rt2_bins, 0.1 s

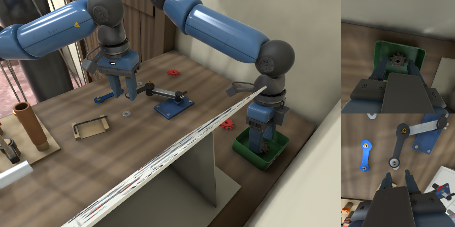R 387 70 900, 8 7 -99, 87 48 10, 38. L 723 261 853, 24 2 -97, 0 -100 -2, 56. Base. Camera 808 -184 1276, -51 53 -68, 68 73 6

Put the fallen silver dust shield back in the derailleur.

0 128 128 128 128 128 128 153 127 128 138 128 129 128 103 128 128 128
